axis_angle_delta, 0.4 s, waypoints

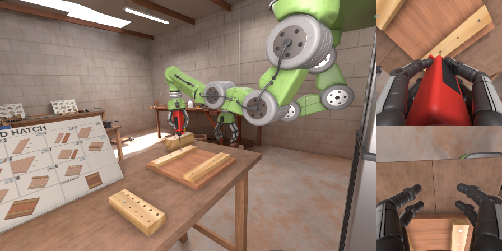R 460 -131 74, 0 0 -100, -100 2 0, 63, tips 19 -39 146, 18 40 146, -18 39 146, -18 -39 146. L 609 95 173, -1 -6 -100, 68 73 -5, 17, tips 22 15 144, 18 -18 145, -18 -16 145, -18 18 145. Base. Camera -10 708 364, 65 -73 -21, -75 -66 -6

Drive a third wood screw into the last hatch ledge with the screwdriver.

right position: 0.1 0.0 0.0; rotation: -0.73 0.68 -0.02 0.1; gripper: 6.4; thumb: 0.0 0.0 0.0; index: 0.0 0.0 0.0; middle: 0.0 0.1 0.0; ring: 0.0 -0.1 0.0
left position: -0.2 0.1 -1.4; rotation: 0.58 0.68 -0.46 1.0; gripper: 0.2; thumb: -0.3 -2.9 -1.6; index: -0.1 4.4 -2.8; middle: -0.1 4.3 -2.9; ring: -0.1 -4.2 -2.7
base: 0.0 0.0 0.0
